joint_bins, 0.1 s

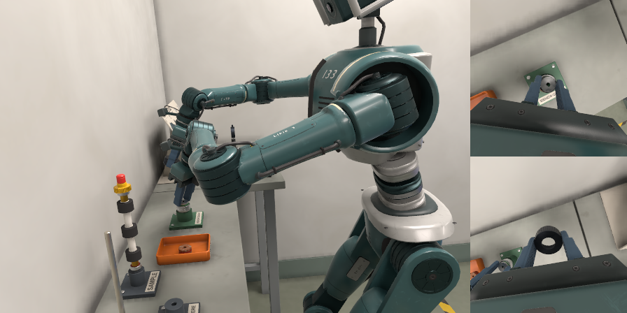R joints 83 42 -83 96 -114 75 -128, 575 -183 135, 43 5 -90, 6 -100 -3, 48. L joints 71 17 -81 95 -126 77 48, 510 -24 71, 38 -20 -90, -48 -88 0, 29. Torso joints 412. Base. Camera 235 903 441, 12 -96 -26, -99 -11 -8

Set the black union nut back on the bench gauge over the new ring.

128 128 128 128 128 128 128 88 128 128 128 128 128 128 128 97 128 128 128 128
